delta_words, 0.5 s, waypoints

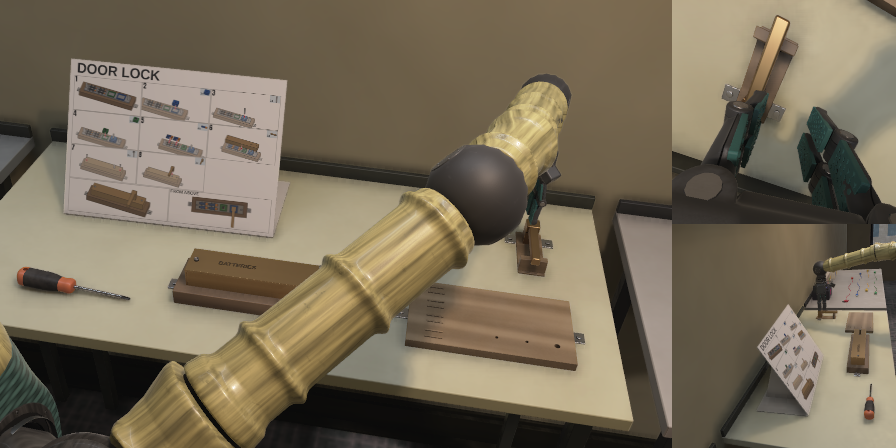R 382 818 1112, 0 100 0, -100 0 3, 44. Base. Camera 910, 3 62 79, 100 -5 0

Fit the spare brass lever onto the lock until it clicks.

R right 41 down 7 away 13 cw 6
